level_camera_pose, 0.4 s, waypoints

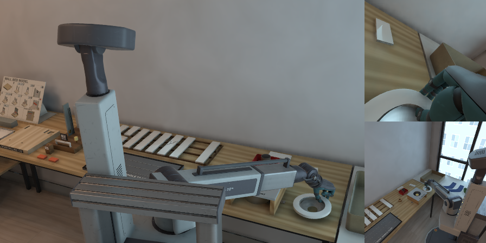R 566 1149 1527, 6 100 3, 87 -7 49, 19, tips 14 36 123, 24 69 124, 6 70 123, -8 29 65, -17 31 57. Base. Camera 1196, -3 43 90, 100 6 0
R642787632506600503587493549019t500500500i500500500m500500500r500500500l500500500 B500500500

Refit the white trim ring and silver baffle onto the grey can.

R640765633503600501586497550004t505534482i497479495m500483493r500500497
